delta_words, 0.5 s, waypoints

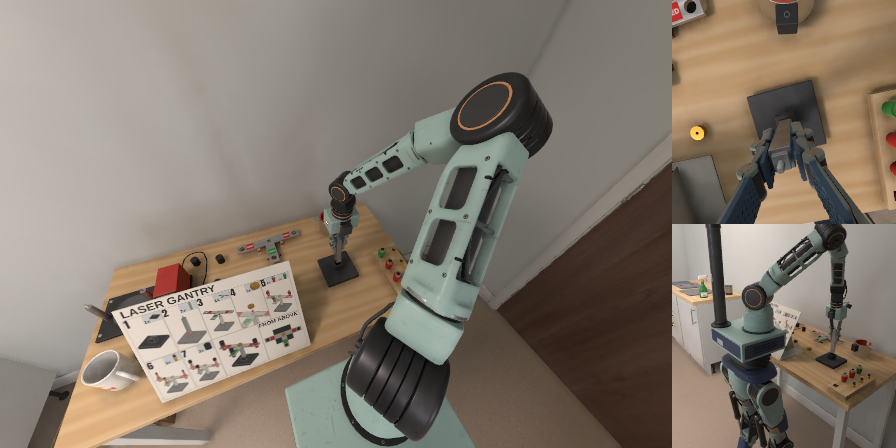R 7 632 512, -6 99 10, 92 2 39, 19. Base. Camera 784, 0 71 70, 100 0 0

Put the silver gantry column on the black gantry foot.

R down 9 near 1 close 19 B500500500
